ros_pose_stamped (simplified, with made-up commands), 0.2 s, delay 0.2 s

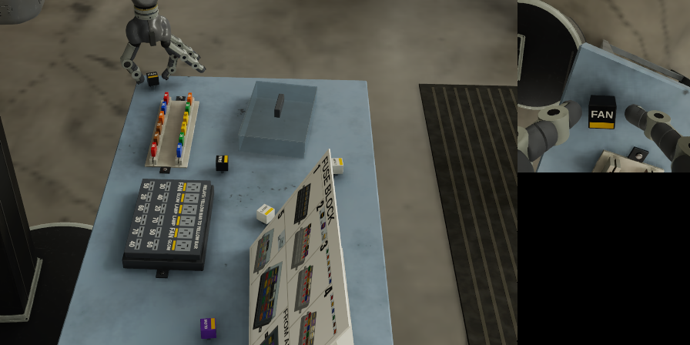R 360 179 888, 0 0 -100, 97 25 0, 45, tips 0 -36 175, 30 125 157, 0 33 178, -30 125 157. Camera 574 -1607 2027, 3 77 -64, 100 -4 0
pose: {position: {x: 0.3599, y: 0.1788, z: 0.8885}, orientation: {x: 0.610, y: 0.792, z: -0.001, w: 0.001}}
gripper: {position: 0.0454}
thumb: {thumb_x: 0.0000, thumb_y: -0.0356, thumb_z: 0.1754}
index: {index_x: 0.0303, index_y: 0.1247, index_z: 0.1570}
middle: {middle_x: 0.0000, middle_y: 0.0331, middle_z: 0.1782}
ring: {ring_x: -0.0303, ring_y: 0.1247, ring_z: 0.1570}

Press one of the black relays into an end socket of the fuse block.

pose: {position: {x: 0.3597, y: 0.1784, z: 0.8867}, orientation: {x: 0.611, y: 0.792, z: -0.001, w: 0.001}}
gripper: {position: 0.0423}
thumb: {thumb_x: 0.0000, thumb_y: -0.0323, thumb_z: 0.1759}
index: {index_x: 0.0303, index_y: 0.1240, index_z: 0.1568}
middle: {middle_x: 0.0000, middle_y: 0.0287, middle_z: 0.1782}
ring: {ring_x: -0.0303, ring_y: 0.1240, ring_z: 0.1568}
